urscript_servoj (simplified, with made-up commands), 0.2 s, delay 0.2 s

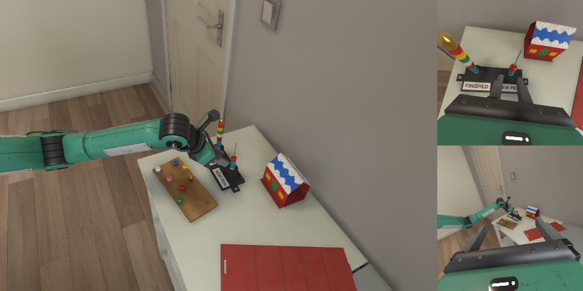R joints 30 20 0 143 -106 82 -3, 447 -106 382, 45 88 -16, 89 -45 4, 110. L joints 33 38 -20 93 -152 74 26, 737 414 96, 67 9 -74, 14 -99 0, 30. Torso joints 602. Base. Camera 557 -127 737, 20 67 -72, 97 -22 7
right: servoj([0.5308, 0.3426, -0.0023, 2.4935, -1.8534, 1.4256, -0.0486])
right: rq_move(0)
left: servoj([0.5785, 0.6655, -0.3412, 1.6262, -2.6544, 1.2867, 0.4538])
left: rq_move(186)
set_torso([0.602])
set_base([0.000, 0.000, 0.0000])

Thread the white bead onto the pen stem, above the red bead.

right: servoj([0.5307, 0.3425, -0.0027, 2.4924, -1.8540, 1.4254, -0.0492])
left: servoj([0.3257, 0.7738, -0.2211, 1.8800, -2.6621, 1.3278, 0.5745])
set_base([0.000, 0.000, -0.0003])
